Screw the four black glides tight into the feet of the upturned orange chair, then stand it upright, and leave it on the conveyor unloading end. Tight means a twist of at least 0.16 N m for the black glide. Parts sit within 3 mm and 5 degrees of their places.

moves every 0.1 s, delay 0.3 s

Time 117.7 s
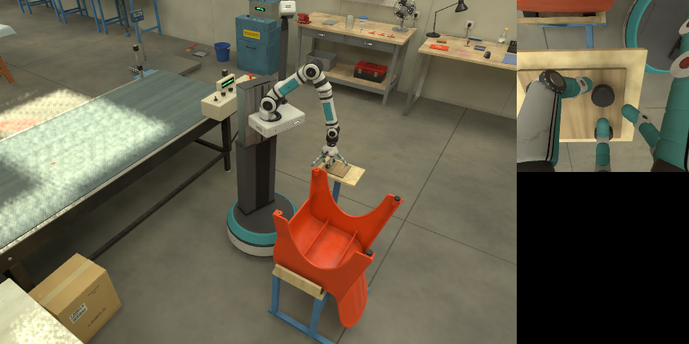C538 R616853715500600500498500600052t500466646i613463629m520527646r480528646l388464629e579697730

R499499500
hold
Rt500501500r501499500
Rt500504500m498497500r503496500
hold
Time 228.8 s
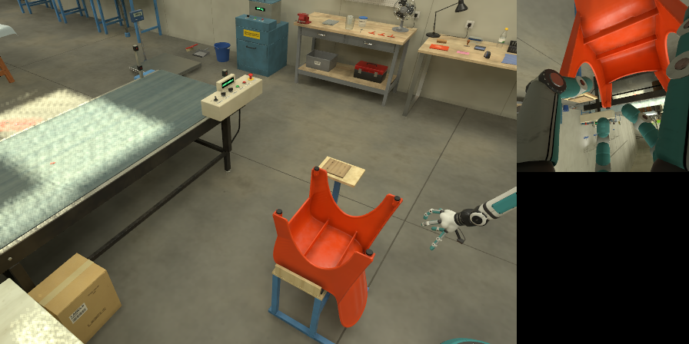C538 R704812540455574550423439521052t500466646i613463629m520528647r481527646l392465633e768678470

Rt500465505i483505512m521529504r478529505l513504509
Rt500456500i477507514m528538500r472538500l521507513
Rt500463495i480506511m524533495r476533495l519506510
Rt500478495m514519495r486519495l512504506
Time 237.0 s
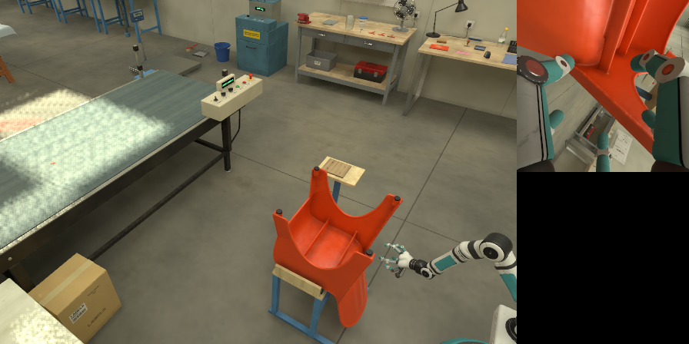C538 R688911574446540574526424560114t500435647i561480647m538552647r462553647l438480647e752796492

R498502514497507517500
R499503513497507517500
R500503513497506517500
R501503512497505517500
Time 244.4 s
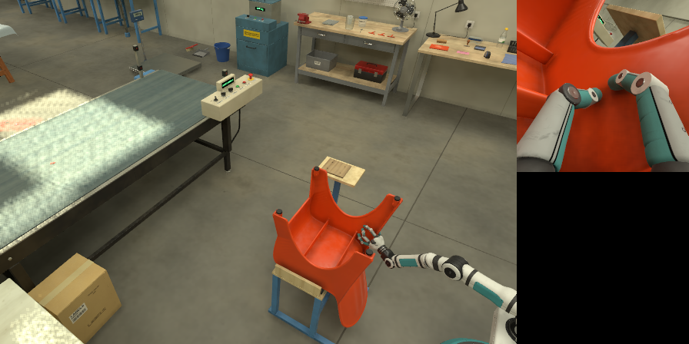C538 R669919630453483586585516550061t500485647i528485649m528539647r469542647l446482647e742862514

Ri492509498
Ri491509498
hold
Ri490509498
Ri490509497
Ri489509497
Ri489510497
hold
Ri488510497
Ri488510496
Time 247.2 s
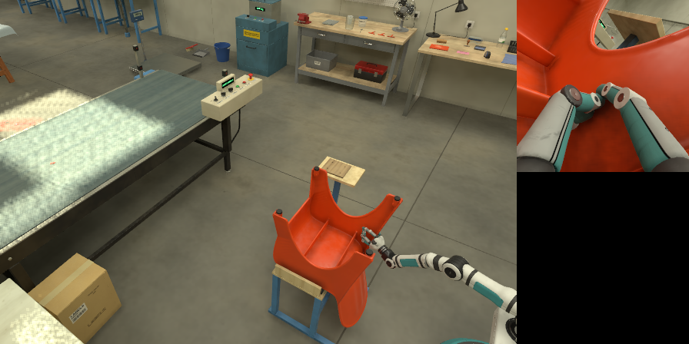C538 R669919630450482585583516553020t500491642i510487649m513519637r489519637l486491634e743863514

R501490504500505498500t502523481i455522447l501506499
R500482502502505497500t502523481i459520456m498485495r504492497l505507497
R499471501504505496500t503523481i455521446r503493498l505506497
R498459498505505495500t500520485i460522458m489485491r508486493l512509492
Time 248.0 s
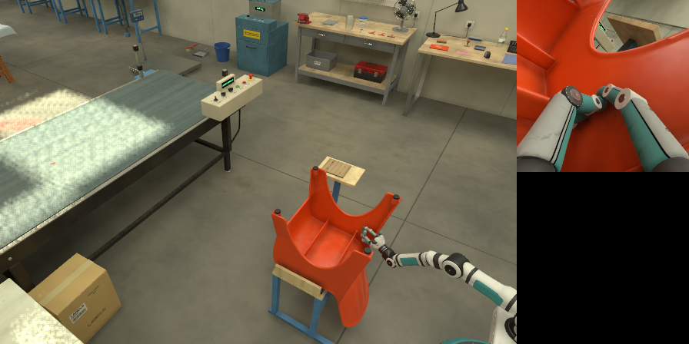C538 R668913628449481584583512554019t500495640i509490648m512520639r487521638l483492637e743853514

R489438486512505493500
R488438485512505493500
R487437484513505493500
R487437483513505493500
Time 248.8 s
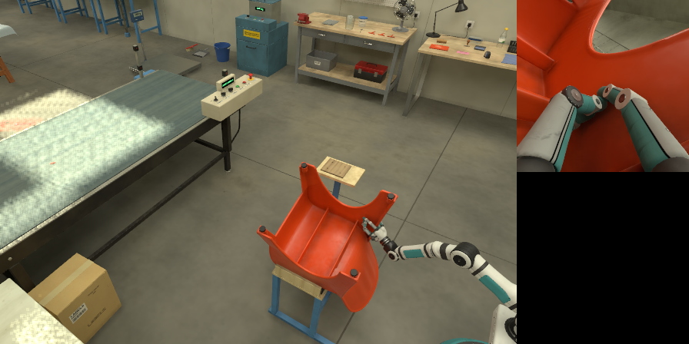C538 R657876613444467576583480553018t500495640i509490648m510520638r488520638l485492636e741826506

R485438477515504494500
R485441475515504495500
R484442473514504495500
R482443471514504495500
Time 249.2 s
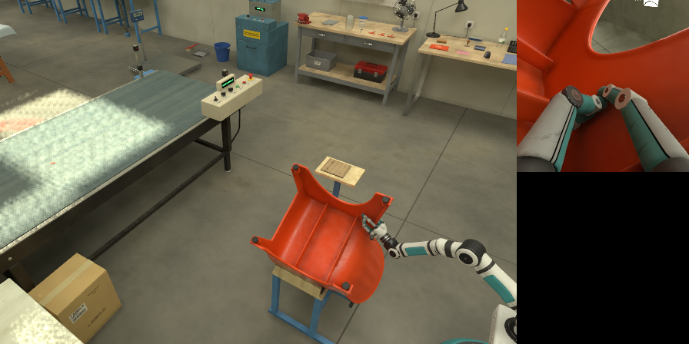C538 R651859603440463571580465548017t500495640i509490648m509520638r488520638l485492636e741815500

R481445470514504496500
R480447468514503496500
R479450466514503496500
R477451464514503497500
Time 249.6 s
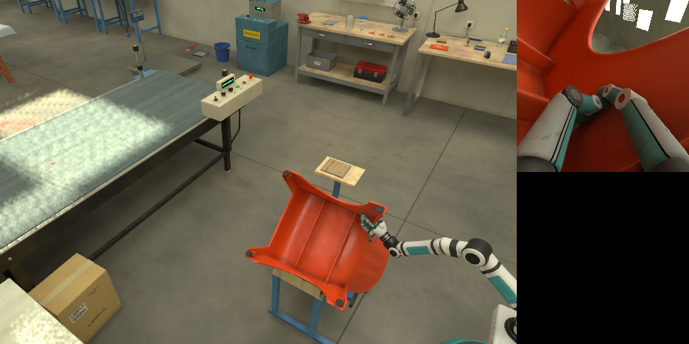C538 R642844591436458565575449541017t500494640i509489648m509520638r489520637l485492636e741806492

R477455464514502497500
R477458463514501498500
R476462462513500499500
R475462462512500498500
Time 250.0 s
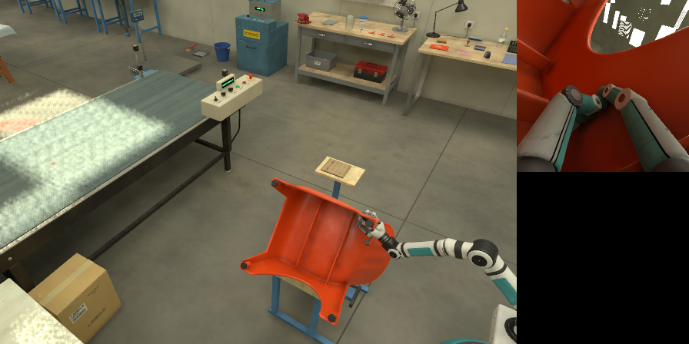C538 R632832576432456559569435531017t500494640i509489648m508519638r490520637l485491636e740800485

R475461463511499497500
R476457466509498496500
R477450470507497495500
R477445473505497493500
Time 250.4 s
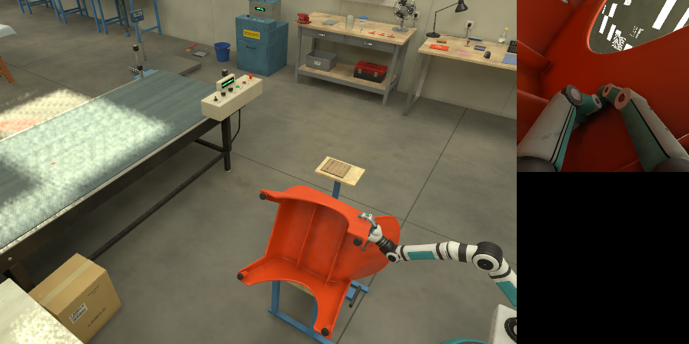C538 R621823560428456553561424520016t500494641i509489648m508519638r491520637l485491636e739795477

R477442474503496492500
R477442475502495491500
R477445475502495490500
R478450476502494491500
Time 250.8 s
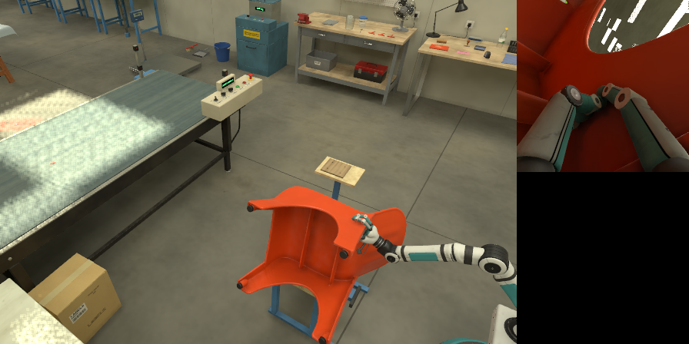C538 R610811548422464550549414514016t500493641i509489648m508519638r491519637l485491636e742790470

R480455477501494492500
R485458483500495492500
R490460489499495493500
R496466494498496495500
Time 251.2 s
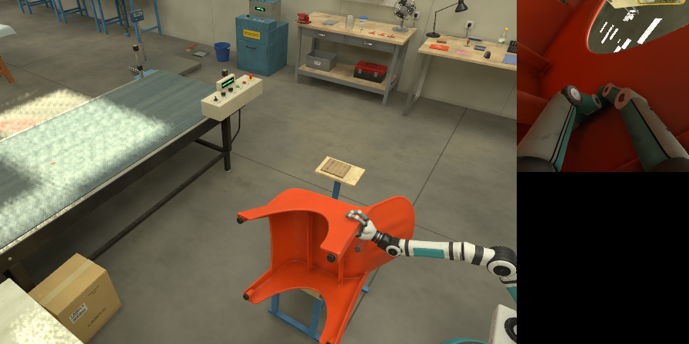C538 R599798538415478548532406514016t500494641i509489648m507519638r491519637l485491636e743787465

R501472496
R503477497
hold
hold
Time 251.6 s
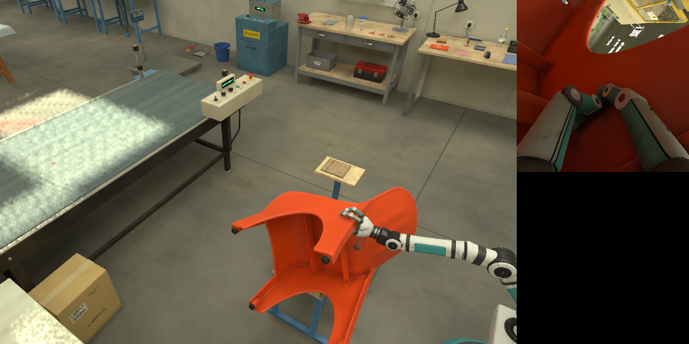C538 R593792535412487546523404517016t500494641i509489648m507519639r491519637l485491636e742787464

R504478497
R504476497
R504472497e499495502
R504467498e499490502
R504462498e499487502
R505458497e499485502
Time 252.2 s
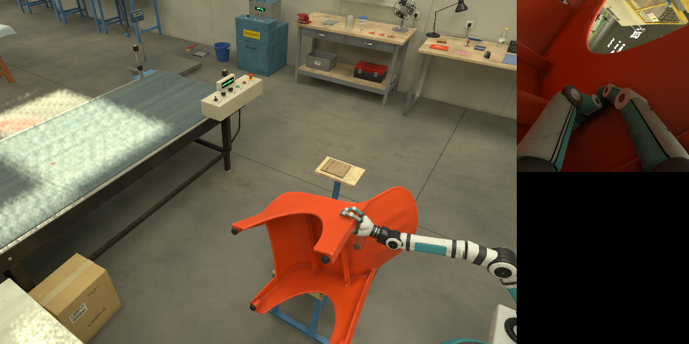C538 R593792535412487546523404517016t500494641i509489648m507519638r491519637l485491636e743786464

R505454498e498483502
R505451499l502507498e498482502
R505447500e497482503
R505445500e496482503
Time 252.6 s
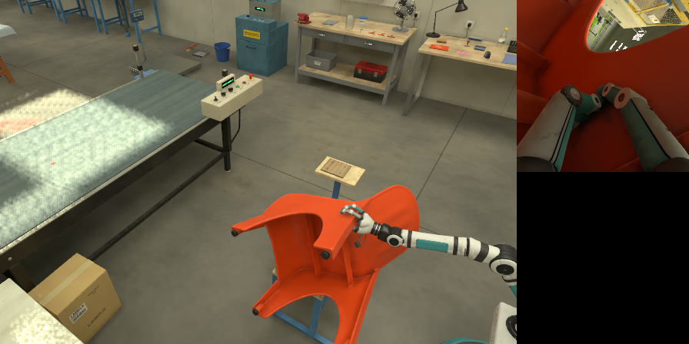C538 R593787534411491545521404521016t500492641i509487648m507518638r491518637l485489637e743779464

R505447500e496483503
R504451500t500523484i460524458m499487494e495484503
R504462500e495484503
R505463500e495483502
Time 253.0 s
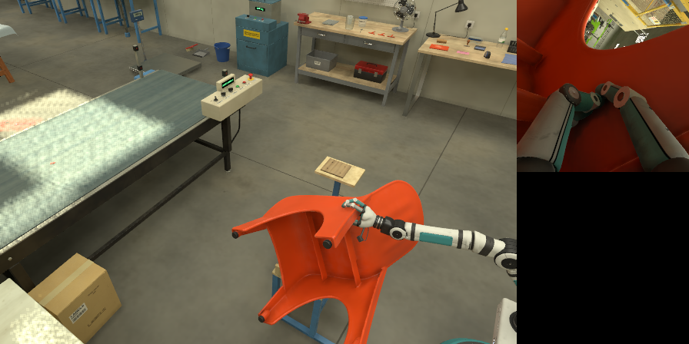C538 R593775534411493544519405523016t500490642i509486649m505518637r491517637l485487637e744769464

R505460499e496483502
R505452498e496483502
R505450498e496483502
R505451499e496483502
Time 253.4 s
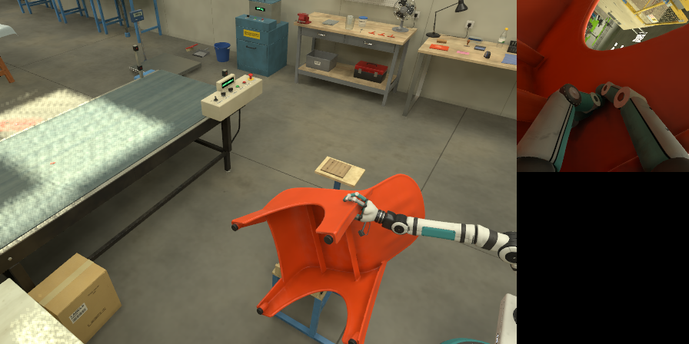C538 R593769535411491545520404521016t500491642i509486649m506518637r491517637l485488637e743761464

R504454500e495483503
R504453500e495483503
R504453500e495483503
R505451499e496483502
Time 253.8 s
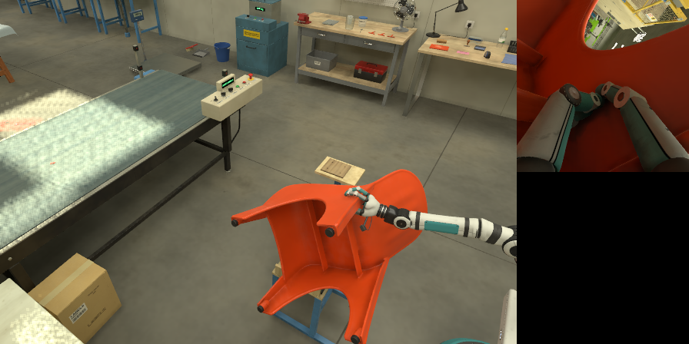C538 R593759534411492545520404522016t500491642i509486649m505518637r491517637l485488637e744751464

R505452499e496483502
R505453499e495483502
R505454499e495483503
R504453499e495484503
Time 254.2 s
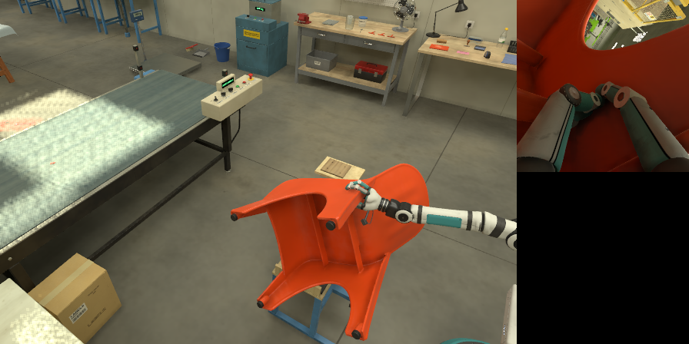C538 R593750534411492545520404522016t500491642i509486649m505518637r491517637l485488637e744742464

R504452499e495484503
R505452499e495483503
R505453500e495483503
R505453500e495483503
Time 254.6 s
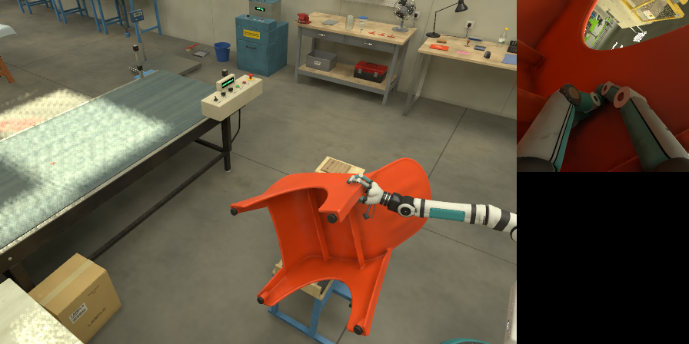C538 R593741534411492545520404522016t500491642i509486649m505518637r491517637l485488637e744733464

R504444500507500503500e495483503
R505452499506500503500e495483502
R506454499e496483502
R505458499e495484503
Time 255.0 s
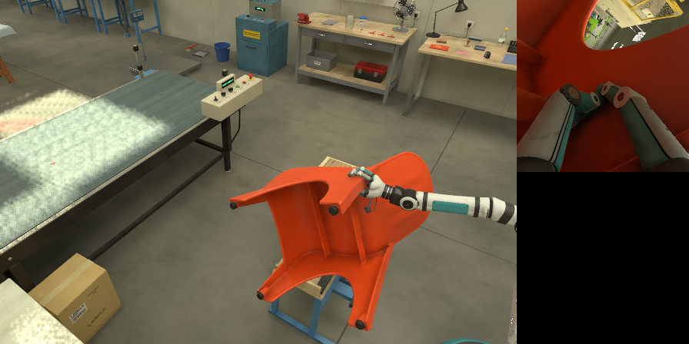C538 R593732534411492544520404522016t500491642i509486649m505518637r491517637l485488637e743724464

R504454500e495484503
R505453499e495483502
R506452498e495483502
R505453499e495484503
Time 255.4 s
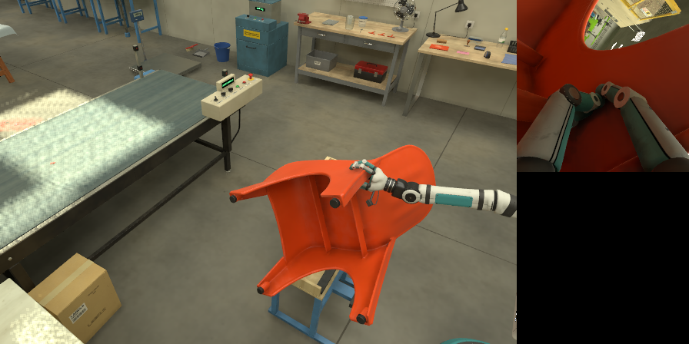C538 R593723534411492544519404521016t500491642i509486649m505518637r491517637l485488637e744715464

R504445500507500503500e494485503
R504446500508500503500e494485503
R506456499505500504500e495484502
R507461499e495484503
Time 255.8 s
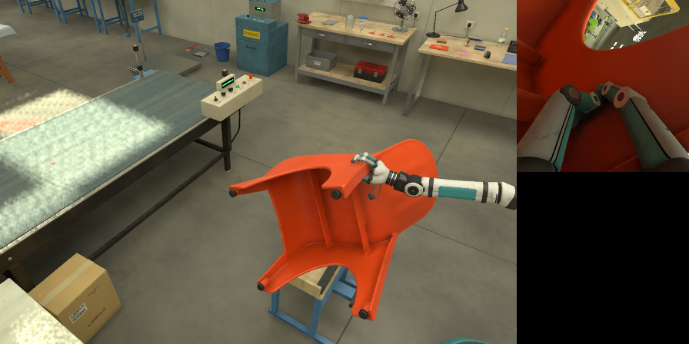C538 R593714534411492544519404522016t500491642i509486649m505519637r491517637l485488637e744706464

R505460499e494485503
R504454499e495484502
R505453498e495483502
R505448499e494484503
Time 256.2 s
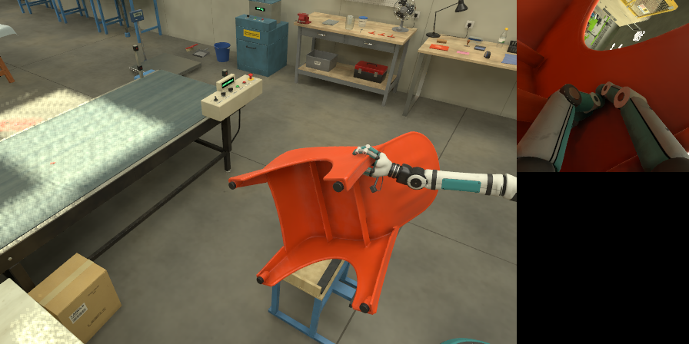C538 R593706534411491544520404521016t500491642i509486649m506518637r491517637l485488637e744699464

R505453500507500503500e494488503
R505461500e494493503
R506477500505500503500e494499503
Re494503503
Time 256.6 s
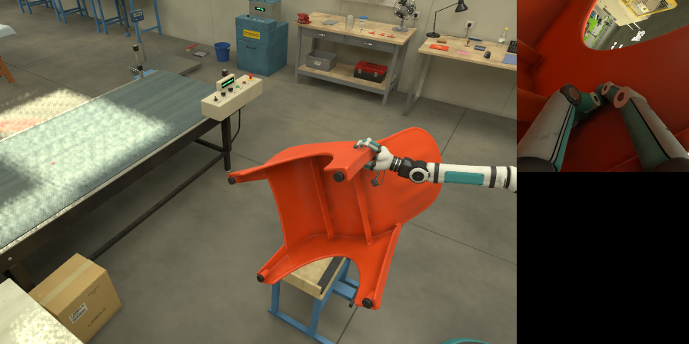C538 R593695534411492544520404522016t500491642i509486649m505519637r491517637l485488637e744688464

hold
hold
hold
hold
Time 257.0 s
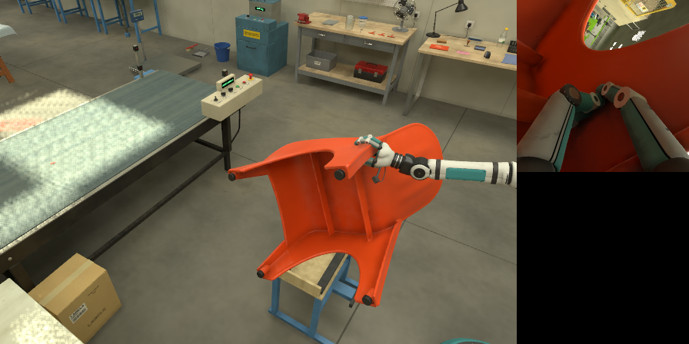C538 R593696535411492544519404521016t500491642i509486649m505518637r491517637l485488637e744687464

hold
R504471500e494502503
R504465500e494496503
R505457499e495489503
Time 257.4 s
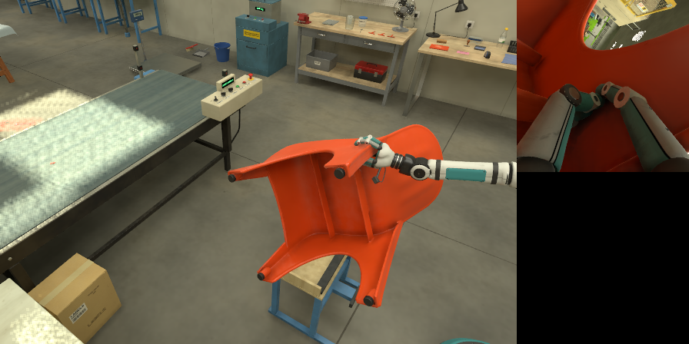C538 R593695534411492544520404522016t500491642i509486649m505519637r491517637l485488637e744686464

R507450499e495485502
R507445499e495484502
R506448499e494485503
R505452499e494485503
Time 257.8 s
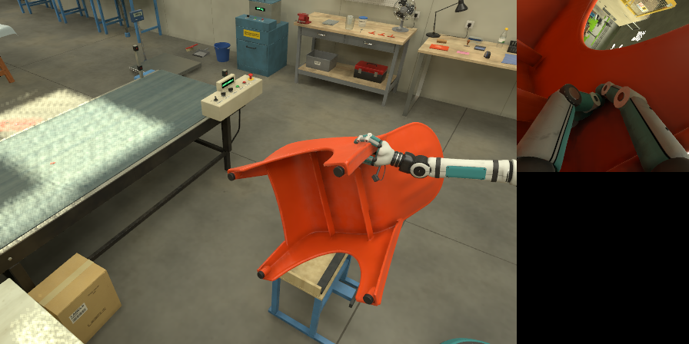C538 R593690534411492544519404522016t500491642i509486649m505519637r491517637l485488637e744681464

R504456499e493485503
R504455499e493485503
R505454499e494485503
R506454499e494485503
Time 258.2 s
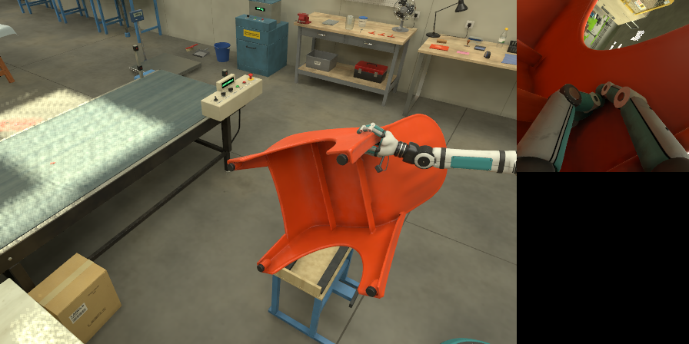C538 R593680534411492544520404522016t500491642i509486649m505519637r491517637l485488637e744672464

R506453499e494485503
R506453500e494485503
R506454500e494485503
R506456499e494485503
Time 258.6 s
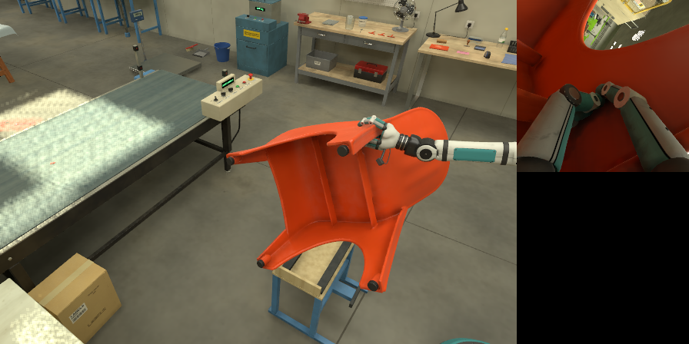C538 R593671534411492544520404522016t500491642i509486649m505519637r491517637l485488637e744663464

R505461499e493487503
Re493495503
R504467500
hold
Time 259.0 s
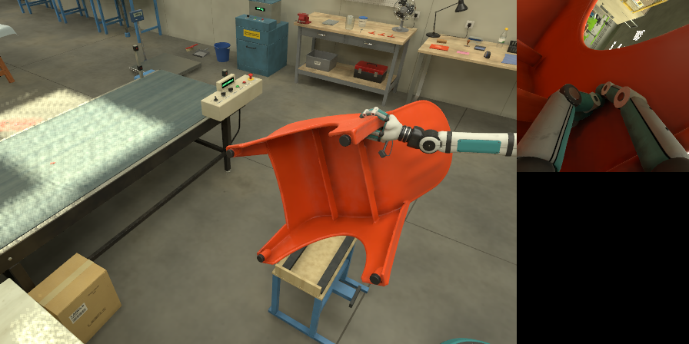C538 R593663534411492544520404522016t500491642i509486649m505519637r491517637l485488637e744654464

hold
R507472498507500504500
hold
R506474499507500503500 B501497501
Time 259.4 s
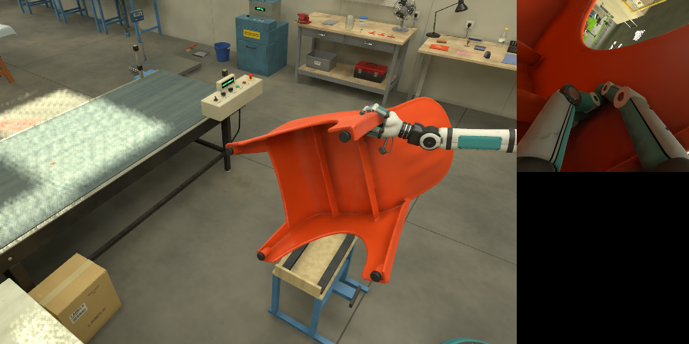C538 R592661534411492544519404522016t500491642i509486649m505519637r491517637l485488637e744654464

B502490502
R506474501507500503500 B503483503
B505475504
B507468506
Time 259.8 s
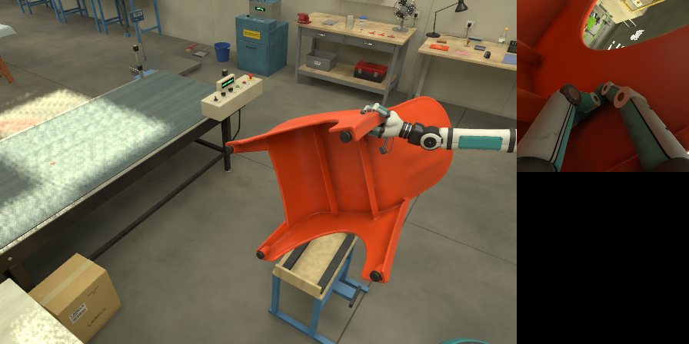C538 R593660534411491544520404520016t500491642i509486649m505519637r491517637l485488637e744654465

R506473501 B508461507
R506481500504500503500 B509456508
B510450510
B511445511
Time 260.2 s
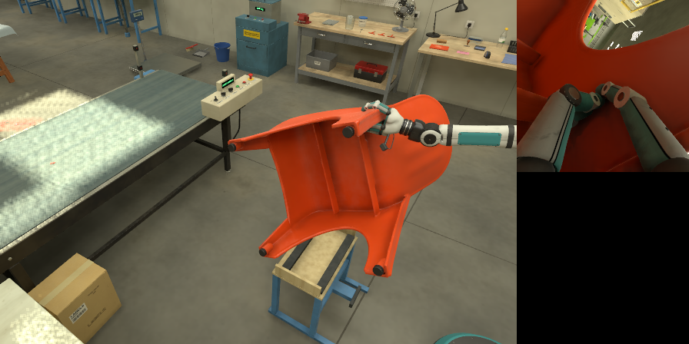C538 R596660542410491543520404520016t500490642i509486649m505519637r490517638l485488637e749654477

R504466499505500503500 B513441512
B514437512
R505467499 B514434512
R506482500 B514431513
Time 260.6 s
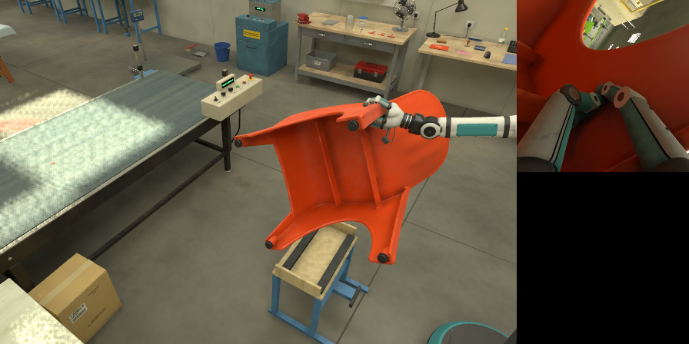C538 R601663557409491540519404522016t500490642i509486649m505519637r490517638l485487637e756654497

B515430514
B515429514
R504466499 B515430513
B515431513
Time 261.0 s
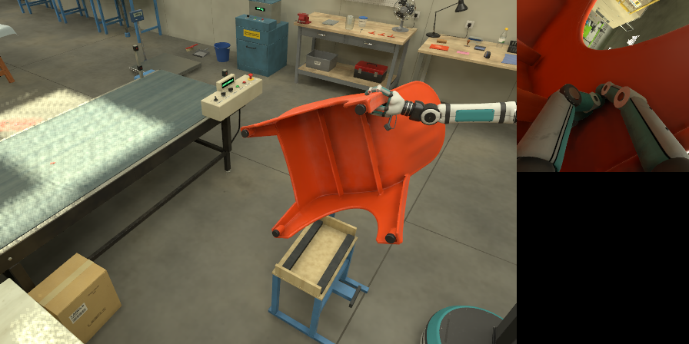C538 R608662576407491537518404523016t500491642i509486649m505519637r490517638l485488637e765654523

B514432513
R507481499 B513435513
B513438512
R504481500 B513442511
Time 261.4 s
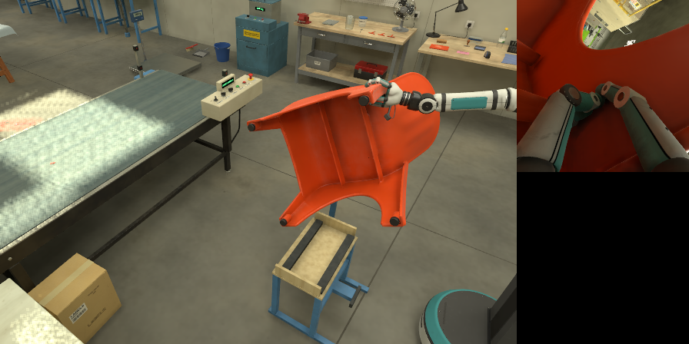C538 R613660597406491533517404523016t500490642i509486649m505519637r490517638l485488637e773653550

R502467499 B511447511
R505464499 B510452510
R507466497 B509458508
R508480498 B507464507
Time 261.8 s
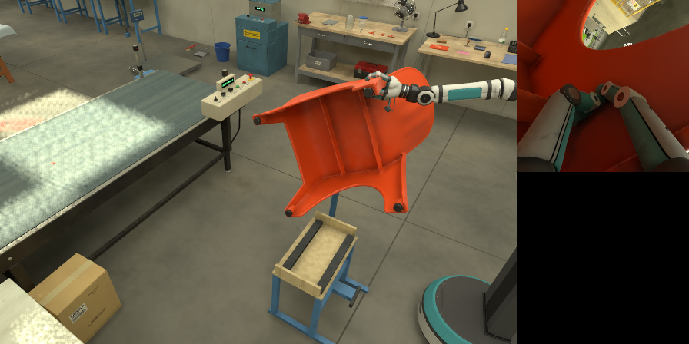C538 R617663616405492529516404524016t500490643i509486649m505519637r490517638l485487637e778654573

B505471505
R503474499 B504478504
B503486503
B502493502
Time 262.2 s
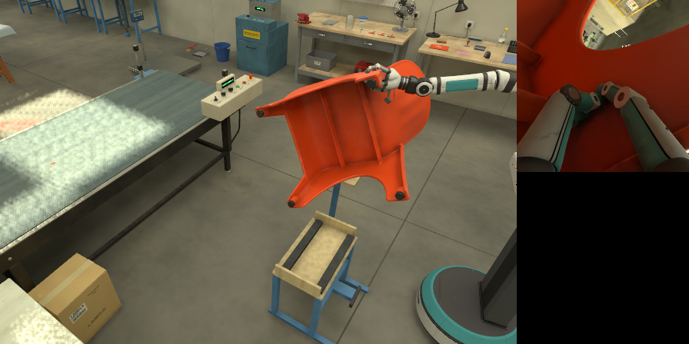C538 R621661627404491527516404524016t500491642i509486649m505519637r490517638l485488637e781654587

B502496501
R504476498 B504493503
R504484501 B508487505
B513479508
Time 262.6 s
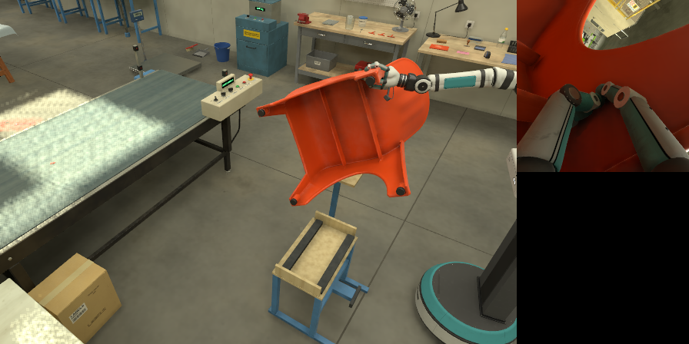C538 R621660631404491526515404524016t500490642i509486649m505519637r490517638l485488637e782653591

B517472510
B521466512
B524461514
B527456516
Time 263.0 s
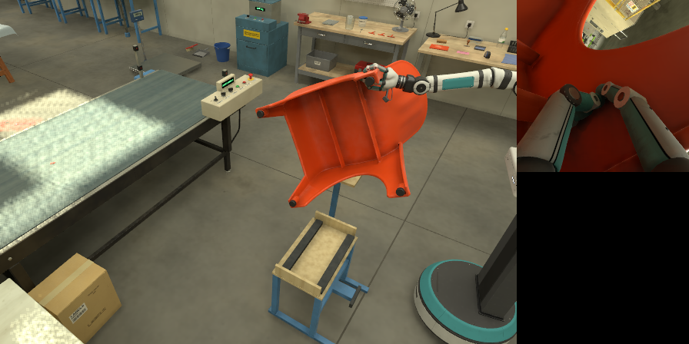C538 R618663633404492525515405526016t500490643i509486649m504519637r490517638l485487637e780654599

B529452518
B532448520
B535445521
R504467500 B536442522
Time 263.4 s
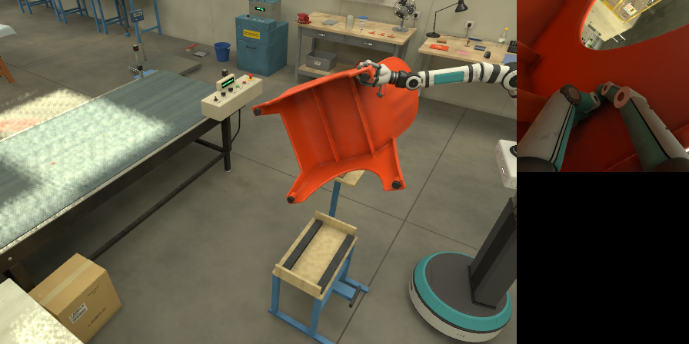C538 R614662643403491521514404526016t500490643i509486649m505519637r490517638l485488637e777654612

R504467501504500504500 B537441523
B538439523
R508480500504500505500 B538439523
R506482502 B538440522
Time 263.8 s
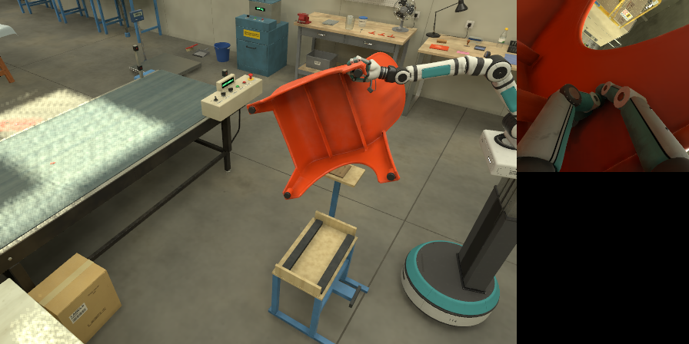C538 R603661657401492514512404526016t500490643i509486649m505519637r490517638l485487637e768654641

R504472502 B537441522
R503466500 B536443522
R507474499 B534445521
B531449519
